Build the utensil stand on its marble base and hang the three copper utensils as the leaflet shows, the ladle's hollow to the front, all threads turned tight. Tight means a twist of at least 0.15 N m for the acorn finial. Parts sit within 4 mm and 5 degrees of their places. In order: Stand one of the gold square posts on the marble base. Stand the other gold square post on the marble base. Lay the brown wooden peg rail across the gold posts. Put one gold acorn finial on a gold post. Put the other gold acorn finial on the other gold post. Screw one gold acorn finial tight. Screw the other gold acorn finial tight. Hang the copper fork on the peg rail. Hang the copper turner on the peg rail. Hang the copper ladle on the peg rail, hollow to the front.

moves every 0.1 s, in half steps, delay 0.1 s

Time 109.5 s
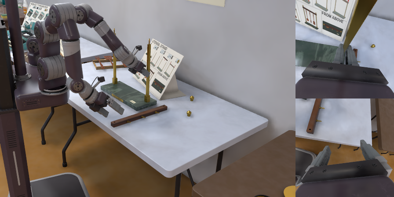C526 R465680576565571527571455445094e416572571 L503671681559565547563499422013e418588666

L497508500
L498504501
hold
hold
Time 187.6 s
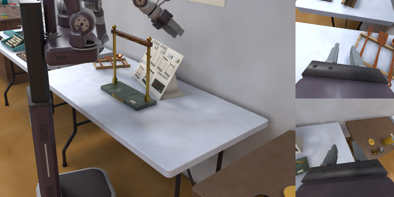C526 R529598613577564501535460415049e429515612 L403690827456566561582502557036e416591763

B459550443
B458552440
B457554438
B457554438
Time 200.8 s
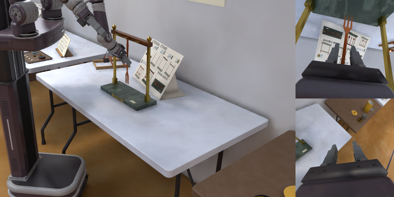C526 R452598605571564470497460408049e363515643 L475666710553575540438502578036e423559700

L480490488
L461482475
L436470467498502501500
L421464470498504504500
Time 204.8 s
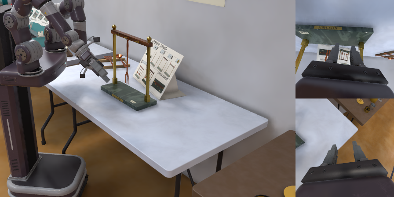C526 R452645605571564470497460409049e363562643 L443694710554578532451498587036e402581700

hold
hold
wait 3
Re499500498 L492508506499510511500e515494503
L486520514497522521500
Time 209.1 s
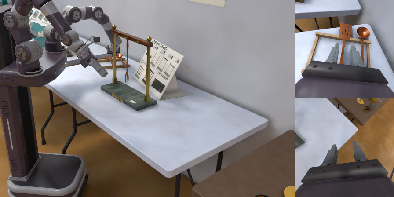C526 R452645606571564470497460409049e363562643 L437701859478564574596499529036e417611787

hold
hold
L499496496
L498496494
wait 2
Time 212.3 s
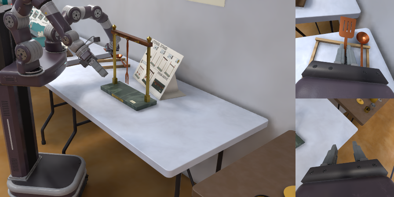C526 R452645606571564469497460409049e363562643 L434699864478564574596500529009e415610790

L500486482492498494500
L501476463480498488500
L502466446469498481500
L501464435462498476500
L500458425460498473500
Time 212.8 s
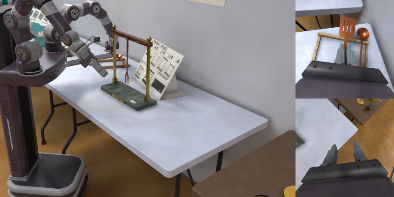C526 R452645606571564469497460409049e364562643 L435694856485577562595495530009e410596787

L501456419460498471500
L501458413464500465500
L499458408467500463500
L496466413475498466500
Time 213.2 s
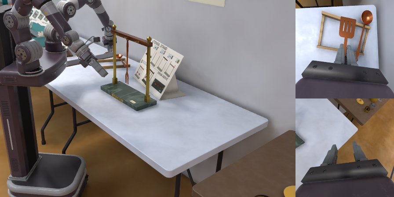C526 R452645606571564469497460409049e364562643 L436687839505592539592481533009e401579782

L494476417481496471500
L494484420487494475500
L493488413492492475500
Re500502500 L489492405499488477500e492466462
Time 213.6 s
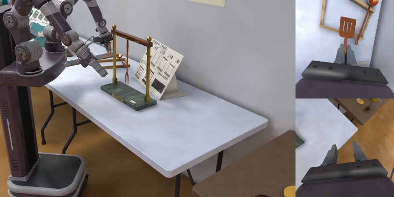C526 R452645605571564469497460409049e364562643 L435682821524593529586466539009e395571775

L486498392502486480500e500474453
L486504385506482482500e510484446
L485504381508482481500
L480504382507480484500
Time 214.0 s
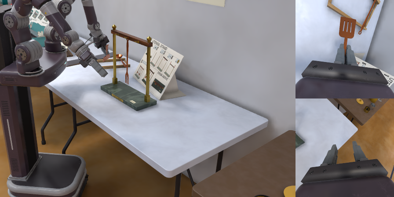C526 R452645605571564469497460409049e363563643 L434683802533588533576454546009e396567767

L482502380504478486500
L489496382501478486500
L497488383496476483500
L507478383491472479500
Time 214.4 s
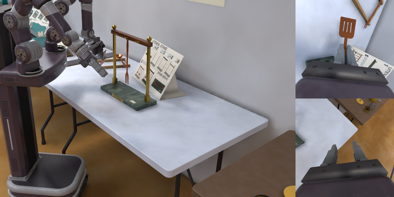C526 R452645605571564469497460409049e363563643 L432683773537582543560444556009e402567744

R498498501 L514468385485468476500
L516464391481466474500
L516462396480466472500
L517464401479464471500
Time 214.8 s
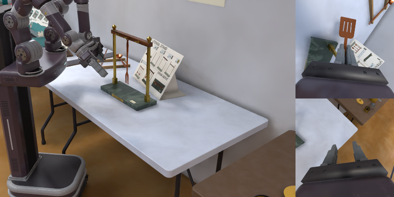C526 R452645605571564469497460409049e363562643 L435676749541580544534442574009e395563728

L521466403477464472500
L525466399478462474500
L534468397477462475500
L543474395475464476500
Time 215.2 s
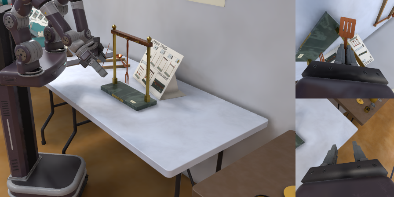C526 R452645605571564469497460409049e363562643 L440669728544579543502451587009e390562719

L554480393474464475500
L560484394474466475500
L564488393474466475500
L568488394472466476500
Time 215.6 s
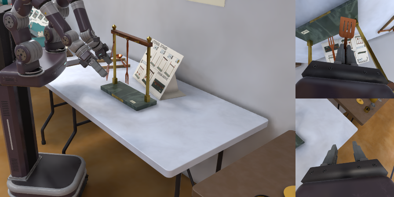C526 R452645605571564469497460409049e363562643 L451665706547578541471470591009e394567710

L572488399475464476500
L576488406477468475500
L577490424480472475500
L573494450483478480500
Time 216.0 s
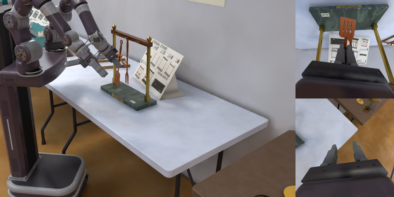C526 R452645605571564470497460409049e363562643 L467663686549577540446491583009e402576700

L563498479489486486500
L549502506494492492500
L534502516
L516500513
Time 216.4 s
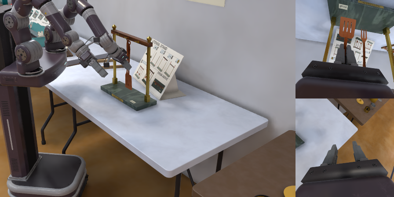C526 R452645605571564470497460409049e363562643 L479664683551576540437501578009e408582699

L505498506
L500496503
hold
hold
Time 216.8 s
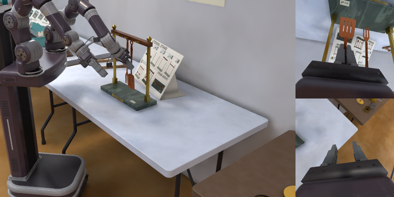C526 R452645605571564470497460408049e363562643 L481664684552576540437501578009e408582699

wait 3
L499498506
L498498507
hold
hold
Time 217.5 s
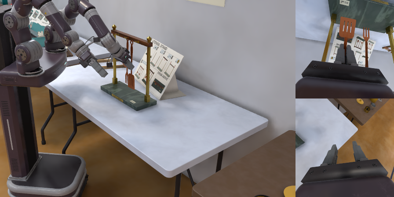C526 R452645605571564470497460408049e363562643 L481664685552576540437501578009e408581699

hold
L504494507499502498500
L510492512
L514494517
L516496516
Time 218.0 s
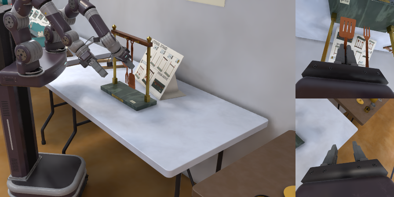C526 R452645605571564470497460408049e363562643 L482663686552576539438502578009e409581701

L518500516
L520504518
L516506516
L513506513
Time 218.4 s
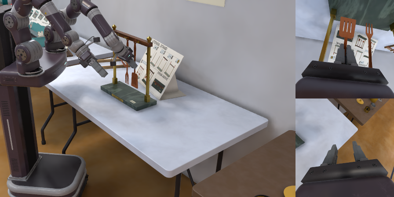C526 R452645605571564470497460408049e363562643 L487664690552576539438502578009e411582702

L508504509
L505502506
L502500506
L501498504
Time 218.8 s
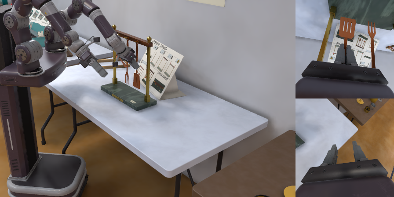C526 R452645605571564470497460408049e363562643 L489665691552576539438502578009e413583703

hold
hold
L500500503498500501527
hold
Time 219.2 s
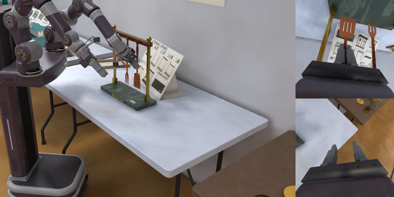C526 R452645605571564470497460408049e363562643 L489665691552576539438502579015e413583703

L497498503
hold
L494496499
L476490486
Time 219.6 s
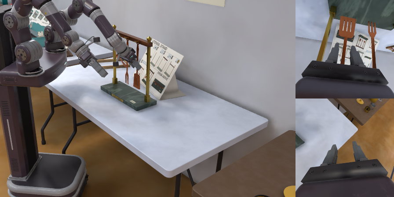C526 R452645605571564470497460408049e363562643 L489665691552576539438502579036e413583703

L456478472502502499500
L437454464505508496500
L431432469509516498500
L444406492517528496500
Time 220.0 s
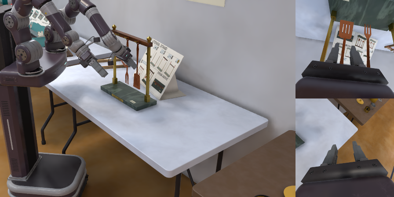C526 R452645605571564470497460408049e363562643 L479659685555574538441502581036e403576702

L461388516523540494500
L476378530528546490500
L484378537530546489500
L500378544533548486500
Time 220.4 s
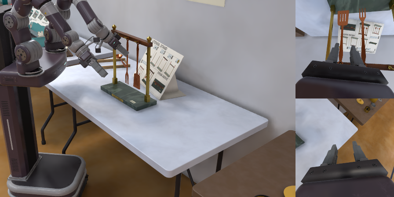C526 R452645605571564470497460408049e363563643 L472636688569565532467489594036e389562713

L519386552534548485500
L540402568539546484500
L555420579540544485500
L561440590540540488500
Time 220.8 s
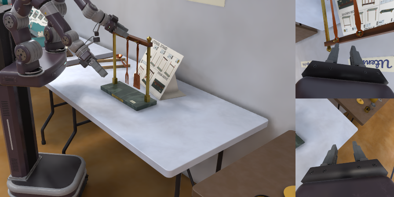C526 R452645605571564470497460408049e363563643 L477614700585549521497465594036e379555728

L562456597542538491500
L558470605543536496500
L552484607541534500500
L543504612536530506500
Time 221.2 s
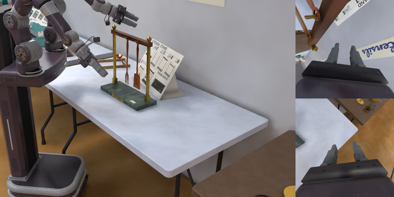C526 R452645605571564470497460408049e363563643 L489606721591541510519438576036e378554736

L533524613531524513500
L522544614527516520500
L514556608522510521500
L506550586515504519500
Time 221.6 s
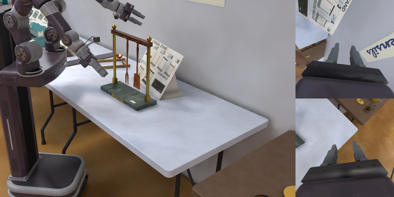C526 R452645605571564470497460408049e363563643 L495612744587550505538427556036e383555741

L500540560510502515500
L497532547507500512500
L496530545507500512500
L494536552510500515500
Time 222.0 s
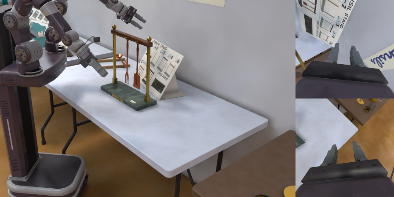C526 R452645605571564470497460409049e363563643 L496621757581558507547427549036e388557745

L491552574513500523500
L487568594516500529500
L480576605518500532500
L474578607520500533500
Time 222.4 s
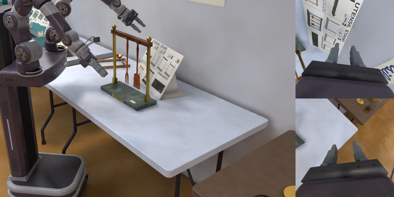C526 R452645605571564470497460409049e363563643 L494633773570570513560432542036e396560751

L470578608521500535500
L467576605521498535500
L464574605524498535500
L463572603525498534500
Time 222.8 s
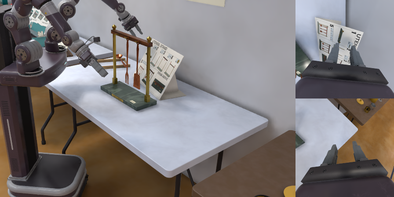C526 R452645606571564470497460409049e363563643 L488649796550583523576445533036e405567760

L463572603524496532500
L460572603524496532500
L459570601527496532500
L458570600527496532500
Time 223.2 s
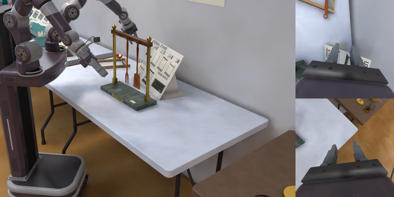C526 R452645606571564470497460409049e363563643 L479665817528588538588460527036e414578769

L456570598527498532500
L453568601528496531500
L452568599530496530500
L449566596531494531500
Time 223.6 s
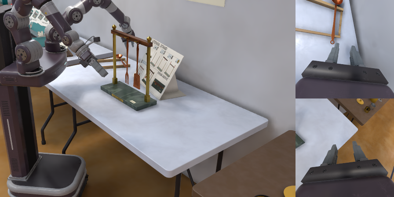C526 R452645606571564470497460409049e363563643 L470680839506584555594477524036e421592778

L450562590532492533500
L454558582531492531500
L462554565527492527500
L473546548521492519500
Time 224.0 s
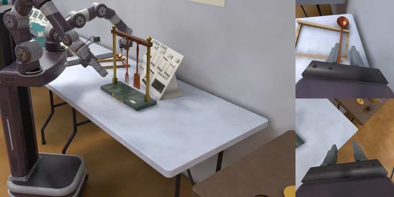C526 R452645606571564470497460409049e363562643 L460693857484570570596495526036e425612786

L483542532513496510500
L490534519
L495520507
L498508501
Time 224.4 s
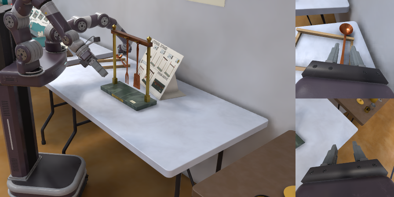C526 R452645606571564470497460409049e363563643 L456702864478563574596500529036e426622788

hold
hold
hold
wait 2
L498498494
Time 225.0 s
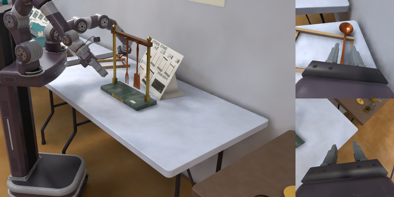C526 R452645606571564469497460409049e363562643 L456702864478563574596499529036e426623788

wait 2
L499496498
hold
L498500501
L495518512502498499500
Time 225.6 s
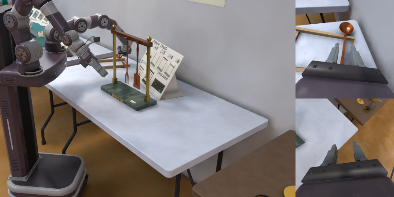C526 R452645606571564470497460409049e363562643 L456702864478563574596499529036e426623788

L492536522503498500500
L492544525
L492540522
L493532516
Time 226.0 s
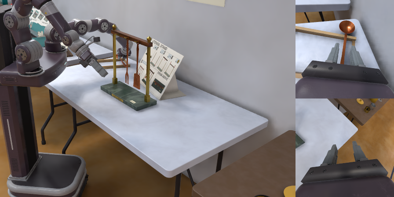C526 R452645606571564470497460409049e363562643 L455710868477563574595500530036e425634791

L496522511
L498510504
hold
hold
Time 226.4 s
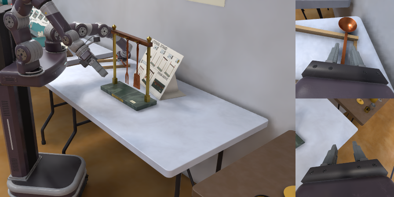C526 R452645606571564470497460409049e363563643 L455715870477562575595500530036e425638791

L497496500502500499464
hold
hold
hold
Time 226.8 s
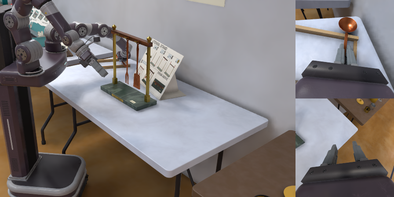C526 R452645606571564469497460409049e363563643 L455714870477562575595499530009e425638791

L499494498
L499476498
L499456498
L497440497
L497436497
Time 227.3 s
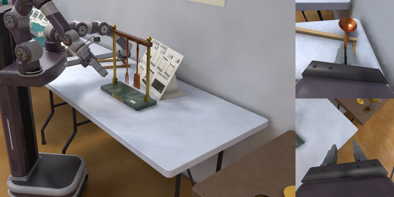C526 R452645606571564469497460409049e363563643 L455709870478562575596499529009e425630791

L497442497
L499458498
L499474498
L499486498
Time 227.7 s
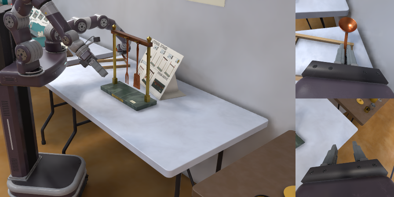C526 R452645606571564469497460409049e363563643 L455699870478562575596499530009e424623791

hold
hold
L488496479498494488500
L477494457497488477500
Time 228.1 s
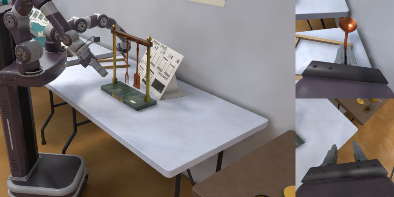C526 R452645606571564469497460409049e363563643 L455699870478563575595498530009e424620790

L467492434495482468500
L458490418494476464500
L451488403497470461500
L449486394499464464500
